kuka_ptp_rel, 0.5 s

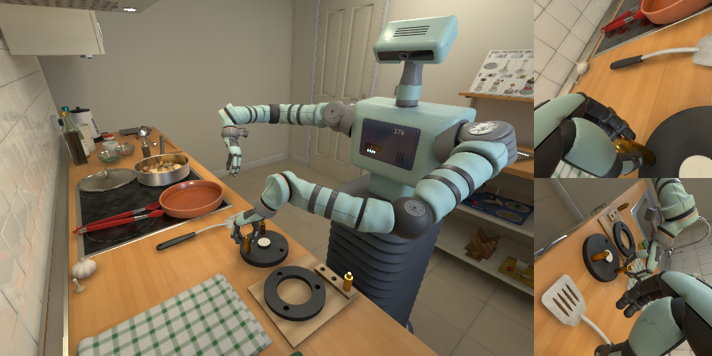R joints 36 82 -23 102 131 -76 -43, 474 -341 1070, 31 -5 -95, 17 99 0, 44, tips 12 11 104, 18 68 105, 4 67 105. L joints 71 12 -56 69 64 -75 52, 560 -96 964, 0 0 -100, -82 57 0, 12, tips 13 -27 104, 18 -52 105, 3 -53 105. Torso joints 305. Base. Camera 839 404 1437, -52 -74 -44, -82 58 -1

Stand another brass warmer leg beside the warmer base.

R: PTP_REL {A1 0.05, A2 -0.05, A3 -0.04, A4 -0.06, A5 -0.01, A6 -0.04, A7 0.00}
R: GRIP(43.7)
L: PTP_REL {A1 -0.78, A2 -0.30, A3 -0.39, A4 -0.53, A5 -0.99, A6 1.14, A7 -0.46}
L: GRIP(0.0)
